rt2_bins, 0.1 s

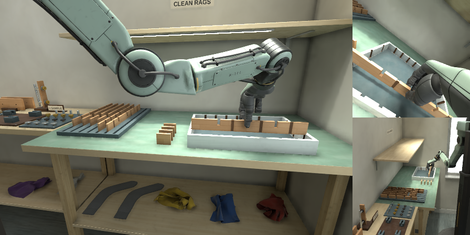R 726 35 89, 2 4 -100, 53 85 4, 2, tips 19 46 149, 31 67 150, 8 67 150, -13 45 71. Base. Camera 255 -464 295, 35 89 -28, 93 -37 -2

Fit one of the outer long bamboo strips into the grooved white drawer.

0 128 128 126 128 128 128 255 128 128 128 128 128 128 128 128 128 128 128 128 128 128 128
